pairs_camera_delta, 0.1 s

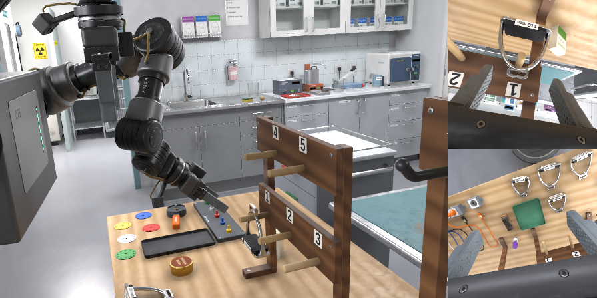R -178 -65 649, 6 96 26, -21 -24 95, 110. L -16 132 1044, 74 56 38, -29 -23 93, 75. Camera 655, -6 -97 -26

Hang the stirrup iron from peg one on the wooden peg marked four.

R: position x=+0 y=+0 z=+1 | L: position x=+25 y=+16 z=+8 rotation rx=+1.4 ry=+0.9 rz=-5.6
